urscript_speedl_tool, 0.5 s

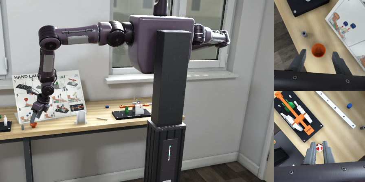R 158 535 1776, -35 93 10, 28 0 96, 15. L -549 651 1461, -40 91 7, 17 0 99, 59. Base. Camera 709, 1 30 95, 100 -5 0

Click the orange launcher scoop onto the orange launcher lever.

speedl(in_tool([0.000, 0.000, 0.000, 0.00, 0.00, 0.00]), a=5) # right
rq_move(221) # right
speedl(in_tool([-0.006, -0.004, 0.056, 0.02, 0.00, 0.01]), a=5) # left
rq_move(118) # left
set_base([0.000, 0.000, 0.000])
